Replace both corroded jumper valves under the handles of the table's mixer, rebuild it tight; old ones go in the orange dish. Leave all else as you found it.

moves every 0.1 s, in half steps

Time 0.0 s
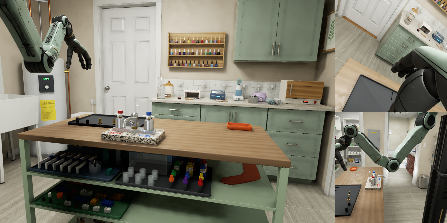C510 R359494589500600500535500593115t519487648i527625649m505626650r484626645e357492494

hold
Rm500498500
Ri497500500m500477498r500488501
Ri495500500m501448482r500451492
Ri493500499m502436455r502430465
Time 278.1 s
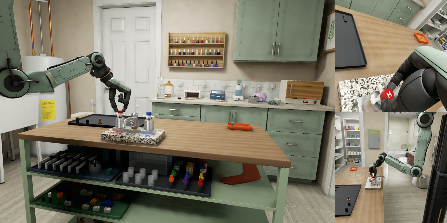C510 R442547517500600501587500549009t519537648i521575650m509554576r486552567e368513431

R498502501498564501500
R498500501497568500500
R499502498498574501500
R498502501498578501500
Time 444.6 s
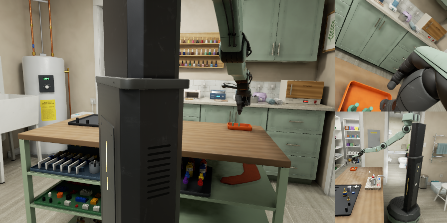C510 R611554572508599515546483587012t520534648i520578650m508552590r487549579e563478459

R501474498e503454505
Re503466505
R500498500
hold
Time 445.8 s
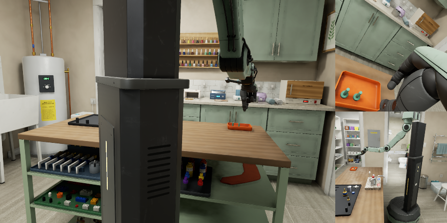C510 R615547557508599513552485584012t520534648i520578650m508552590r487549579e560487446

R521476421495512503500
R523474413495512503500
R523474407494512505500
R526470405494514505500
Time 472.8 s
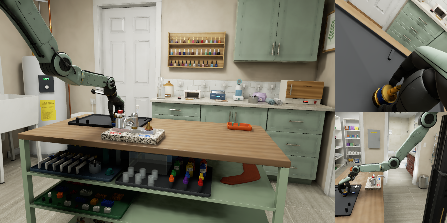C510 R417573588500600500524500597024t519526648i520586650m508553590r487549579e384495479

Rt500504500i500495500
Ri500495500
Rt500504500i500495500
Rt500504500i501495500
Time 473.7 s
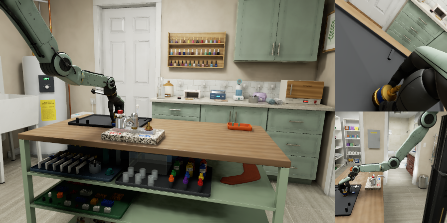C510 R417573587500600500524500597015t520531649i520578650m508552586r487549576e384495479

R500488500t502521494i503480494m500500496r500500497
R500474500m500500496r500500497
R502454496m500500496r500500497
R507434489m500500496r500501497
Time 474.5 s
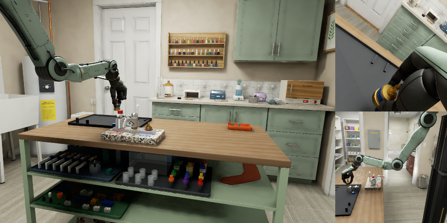C510 R423551579500600501524499597014t520532648i520579650m508552577r487550569e384500471

R554432433
R558438428m500501499r500502499
R559444425
R562450423
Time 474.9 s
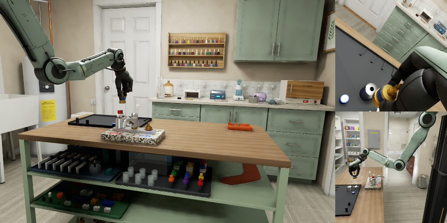C510 R437536562500600501524499597015t520532648i520579650m508554576r487552568e387502463

R564458422
R565462420
R564468418
R566472417
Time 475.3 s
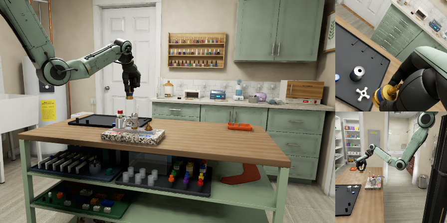C510 R449529547500600501524499597015t520532648i520579650m508554576r487552568e392503457

R569480415
R569488415
R569500415
R567510416500502500500
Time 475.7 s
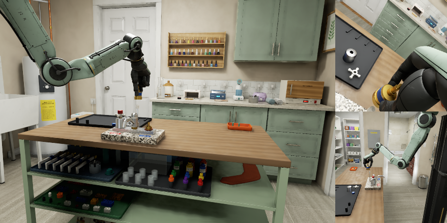C510 R465527526500600501524499597015t520532648i520579650m508554576r487552568e397503451

R563528421
R557546426
R547566441
R535582457
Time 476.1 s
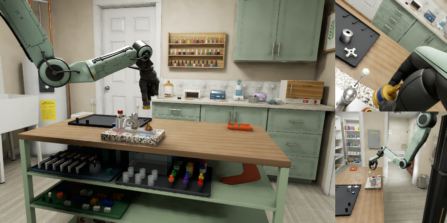C510 R477539511499600501524499597015t520532648i520579650m508554576r487552568e400504444

R520584475
R509574488499502498500
R502554496
R499536498499500498500
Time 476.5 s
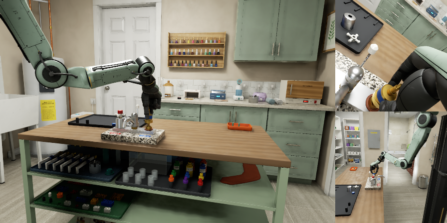C510 R479554509500600500525500597015t520532648i520579650m508554576r487552568e399505442

R498516501
hold
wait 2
R500498500
R500500500
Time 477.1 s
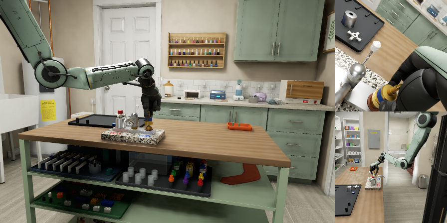C510 R479555509500600500525500597015t520532648i520579650m508554576r487552568e399505442

R503502501
R501506502
R500508500
R499508498
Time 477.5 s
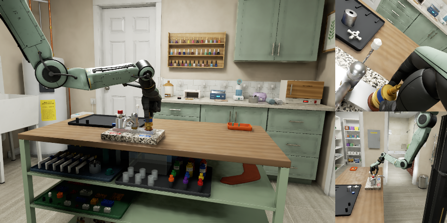C510 R479557509500600500525500597015t520532648i520579650m508554576r487552568e399505442

R499508498
R500508500
R500508500
R500508500
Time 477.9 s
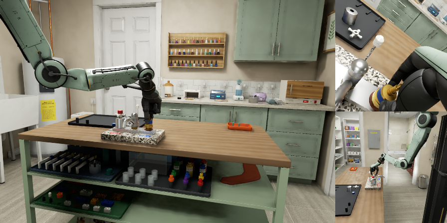C510 R479559509500600500525500597015t520532648i520579650m508554576r487552568e399505442

R500506500
hold
hold
R500500500500512500500
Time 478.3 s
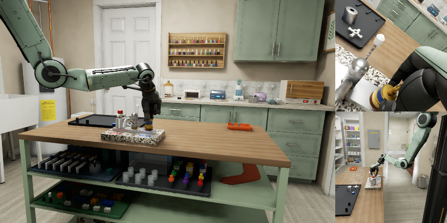C510 R479560509500600501526499597015t520532648i520578650m508554576r487552568e399505442

R500500500500526500500
R499500498500544500500
R499500498498556501500
R499500498498560501500
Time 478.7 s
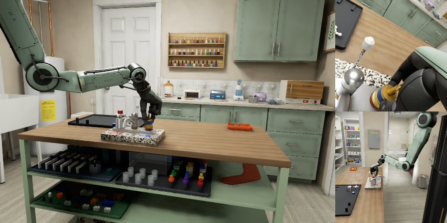C510 R479560509499600500558500582015t520532648i520578650m508554576r487552568e392507441

R499500498499558498500
R499500498499558498500
R499500498500558500500
R499502498500556500500
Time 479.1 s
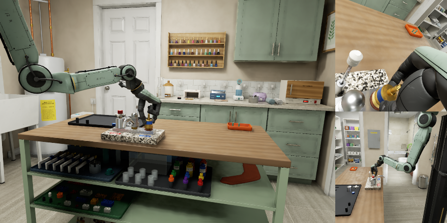C510 R479560508500600501587499549015t520532648i520578650m508554576r487552568e385509440

R499502498498556501500
R497502499498558501500
R497502499498558501500
R499502498498560501500
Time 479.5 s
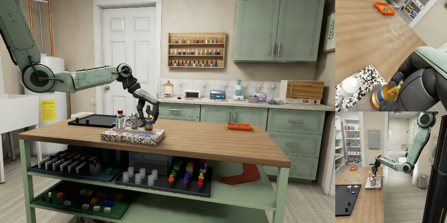C510 R479560508500600500600499508015t520532648i520578650m508554576r487552568e384509444

R497502499501564502500
R497502499501566502500
R497502499498570501500
R497502499498574501500
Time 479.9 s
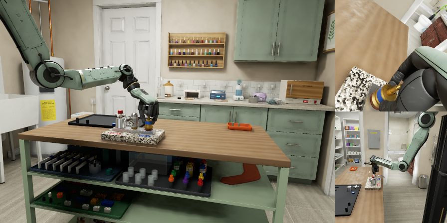C510 R479560508501600500590499457015t520532648i520578650m508554576r487552568e388506453

R497502499499578503500
R498502501499582503500
R498502501499580503500
R498502501501576502500
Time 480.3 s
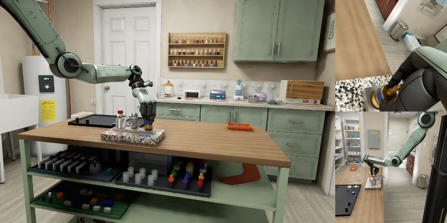C510 R478560508501600500550500413015t520532648i520578650m508554576r487552568e399497467

R498502501501570502500
R498502501499562503500
R498502501499558503500
R500502500501548502500
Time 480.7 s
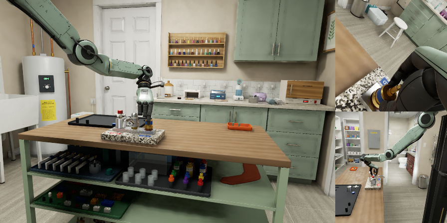C510 R478560508501600499510499401015t520532648i520578650m508554576r487552568e412483478

R499502498501526502500
hold
hold
R500502500503496501500t501517496i503483495
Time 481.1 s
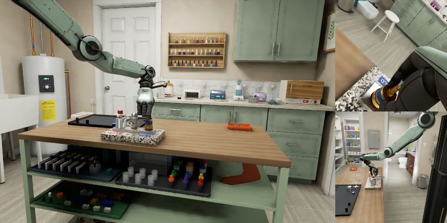C510 R478560508500600500499500400015t520532648i520578650m508554576r487552568e416478481

R503502501501494502500t500507498i501493498
R503502501500488500500t500499500i500501500
R504502502502480499500
R504502502502464499500
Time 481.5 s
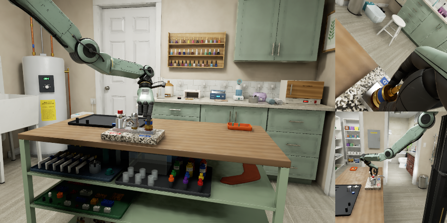C510 R478560509500600500511500401018t520530648i520580650m508554576r487552568e414481479

R503502501500448500500t500499500i500500499
R500500500499438498500t500498500i500501500
R498498501501432497500t499494500i499506500m500500502r500499502
R500500500502428499500t499493500i499507500m500499508r500497507
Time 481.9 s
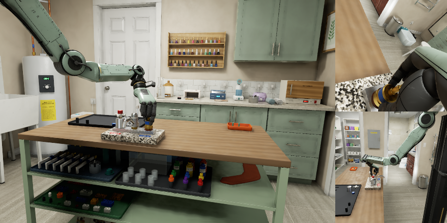C510 R478560509500600500555500417024t519526648i520585650m508553577r487551569e402494470

R500500500502422499500t500496500i500506500m500498509r500497508
R500500500501420497500t501500500i500502500m500499509r500498508
R500500500501420497500t500502500i500499500m499500507r500499505
R500500500501422497500m499500503r500500503
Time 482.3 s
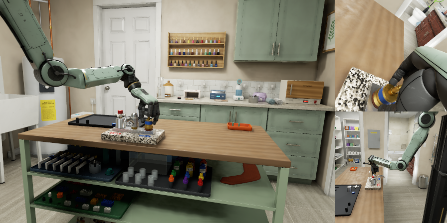C510 R478560509499600500590500456026t520524648i520588650m508552587r487548578e391504456

R500500500502428499500m500501503r500500502
R502502499502432499500m500501503
R503502501502434499500
R500500500502438499500
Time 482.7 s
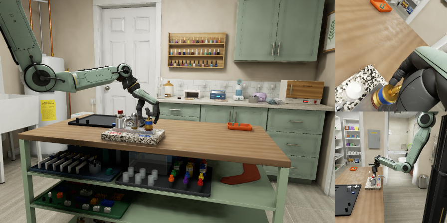C510 R479560509500600500599500514026t519525648i520588650m508552590r487548580e384509445

R500500500502442499500m500501501
R500500500500444500500
R501500502500444500500
R501500502500444500500
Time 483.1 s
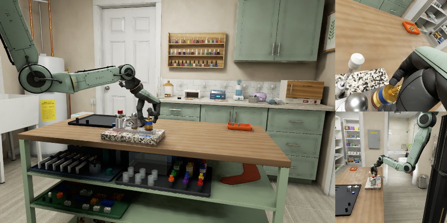C510 R479560509500600500584500554026t519525648i520588650m508553590r487548580e384509441

R500500500500444500500
R500500500500442500500
R500500500500442500500
R500500500500442500500
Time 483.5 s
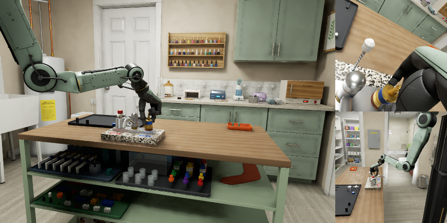C510 R479559509500600500553500585026t519525648i520587650m508553590r487548580e390508440

R500502500500438500500
R500502500500434500500
R500500500500430500500
R498500501500426500500m499500500
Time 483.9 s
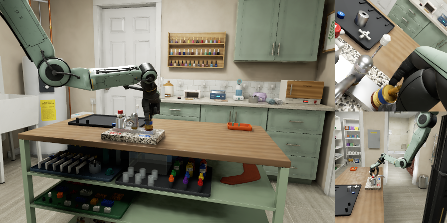C510 R479560509501600500505500600026t519525648i520587650m508553590r487548580e401504443

R498500501500424500500
R498500501498424501500
R499500498498426501500
R499500498500430500500m501500500
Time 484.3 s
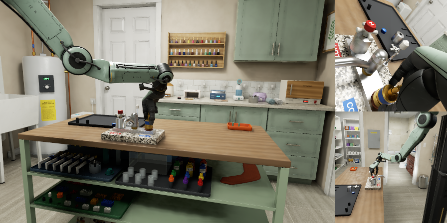C510 R479560509500600500450500587026t519525648i520587650m507553589r487548580e418493450

R498500501500440500500
R498500501499446498500
R497500499499454498500m500500501
R499500498500474500500
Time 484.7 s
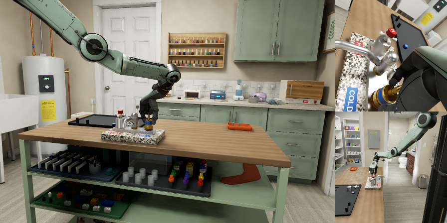C510 R479559509500600500421500562025t519525648i520587650m508552589r487548580e430480458

R499500498500492500500
hold
R499502498
Rt500502500i500498500
Rt500504500i500495500
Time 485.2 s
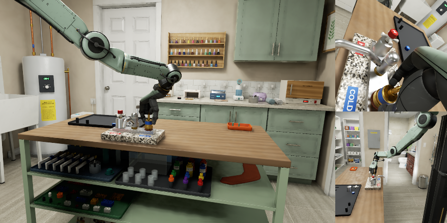C510 R479559509500600500421500561025t519525648i520587650m508552589r487548580e432478458

Rt500504500
Rt500504500i500495500
Rt500504500i501495500
Ri501495500
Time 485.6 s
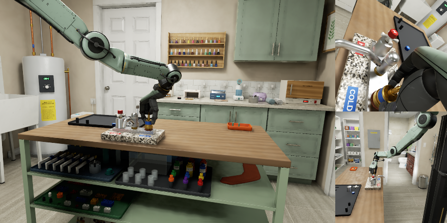C510 R479559509500600500421500561017t519530649i520581650m508552589r487548580e432479459

Rt500499500i500499500
Rt500505499i500494498m500500499r500500499
Rt501511498i501488497m500500496r500500496
Rt501515497i502484496
R499500498500506500500i502486496m500500496r500500496
R499500498500524500500t501514496i502485496m500500496r500500497
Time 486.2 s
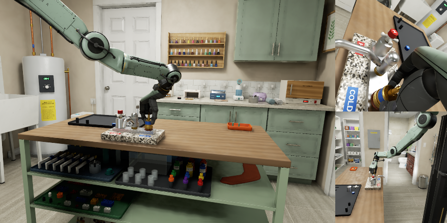C510 R478560509500600500422500562015t519532648i520579650m508553586r487548576e431479458

R501500497500542500500m500500496r500500497
R501500497500556500500t503514496m500500496r500501497
R501500497500564500500m500500496r500501497
R501500497502572499500
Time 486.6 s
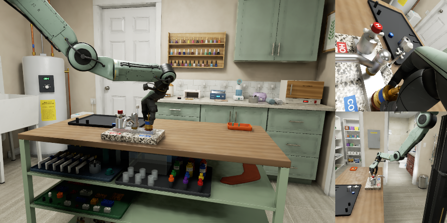C510 R478560509499600500450500587015t518532648i520579650m508553581r487549572e421491451

R499500498501578497500m500500497r500501497
R499500498499580498500t503514497m500500497r500501497
R499500498500578500500
R499500498502576499500m500501498r500501498
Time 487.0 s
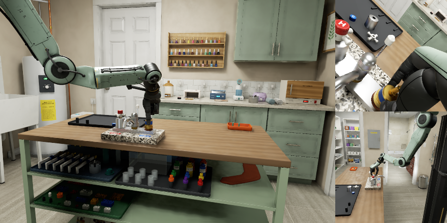C510 R479560509499600500506500600015t518532648i520579650m508553577r487550568e404502444

R499500498502572499500
R499500498500568500500
R499500498499566498500
R499500498499562498500
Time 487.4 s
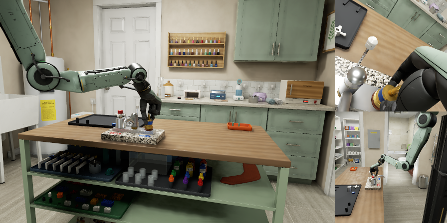C510 R479560509499600500549500587015t519533648i520579650m508554576r487551567e391508441

R499500498499560498500
R499500498500560500500
R497500499502558499500
R497500499500558500500
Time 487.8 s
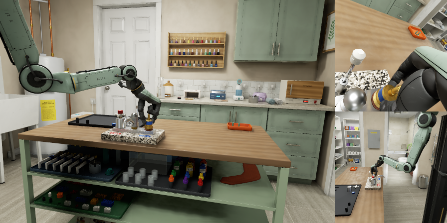C510 R479560509500600501585500553015t519533648i520579650m508554576r487551567e384509440

R497500499500560500500
R500500500500560500500
R500500500498562501500
R498502501498564501500
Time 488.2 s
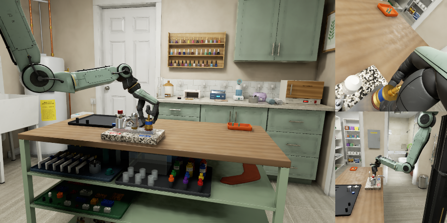C510 R479560509500600501599500510015t519533648i520579650m508554576r487551567e384509445

R498502501500566500500
R500500500498570501500
R500502500498574501500
R498502501498578501500
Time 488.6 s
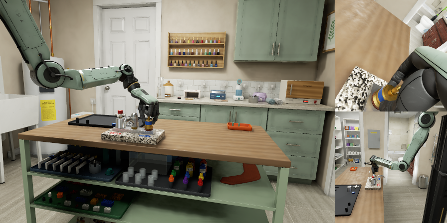C510 R479560509500600501594500466015t520532648i520579650m508554576r487551567e390505454

R498502501499580503500
R500502500499580503500
R500502500498572501500
R500500500498542501500
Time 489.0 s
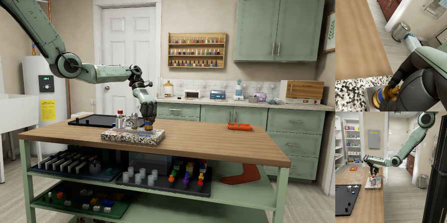C510 R479560509501600500553499415015t519532648i520579650m508554576r487551567e401495468

R500500500501514502500
R500500500501502502500
Rt502512497i502488497
Rt502510498i502489498
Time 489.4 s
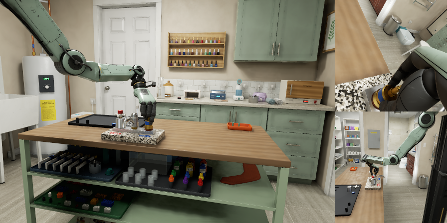C510 R479560509500600500548500412015t520532648i520579650m508554576r487551567e403494470

Rt501506499i501494499
R500502500500498500500t500502500i500498500
R500502500500494500500t500499500i499500500
R500502500501488502500
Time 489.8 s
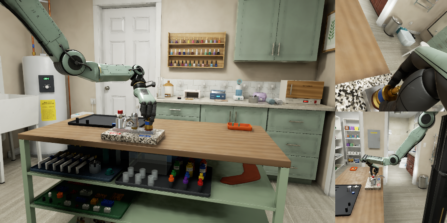C510 R479560508500600499549499413017t520531649i520580650m508554576r487551567e402494470

R500502500501480502500i500501500
R500500500502462499500t500499500
R498500501502442499500t500497499i500503499
R497500499502428499500t500494500i500506499m500500503r500499504
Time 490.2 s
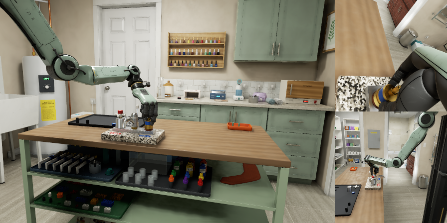C510 R479560509499600500572500431020t520529648i520583650m508554576r487551567e396500463

R500498500501422497500t500496500i500506499m500498508r500498506
R500500500501424497500m500498509r500499508
R500500500502428499500i500501500m500499509r500499507
R502500499502432499500r500499506
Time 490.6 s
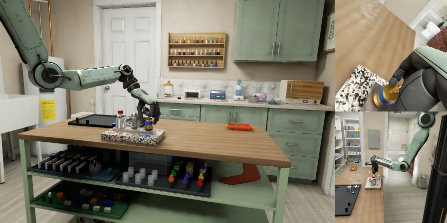C510 R478560509500600500598500480026t520525648i520588649m508552586r487549575e387507450

R500500500502436499500i500499501m500501504r500499504
R500500500502440499500
R500500500502442499500r500500501
R500500500502442499500m499500502
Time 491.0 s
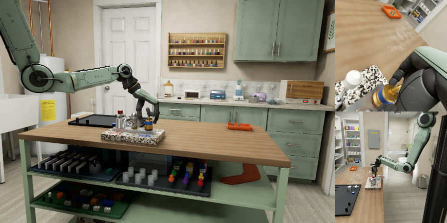C510 R478560508500600500598500522026t520525648i520588650m508553589r487548579e384509442

R501500502500444500500
R501500502500444500500
R500502500500444500500
R500502500500444500500
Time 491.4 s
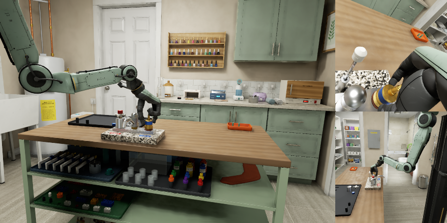C510 R478560508500600500576500565026t520525648i520588650m507552590r487548579e386509440

R500502500500442500500
R501500502500440500500
R500500500500438500500
R498502501500436500500
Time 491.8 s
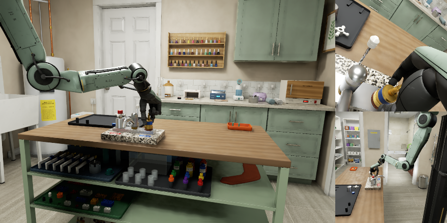C510 R479560508500600500540500592026t520525648i520588650m507552590r487548579e394507441

R498502501500432500500m501501500
R498502501500426500500
R498502501500422500500
R498502501497422499500
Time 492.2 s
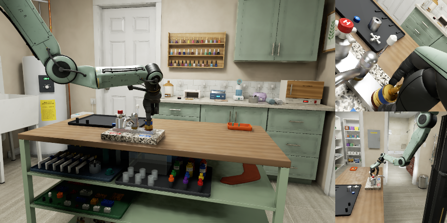C510 R479560508500600501486499599026t520525648i520588650m508553589r487548579e409500445

R498500501497424499500
R498500501500430500500
R497500499500438500500m499500502
R497500499499446498500
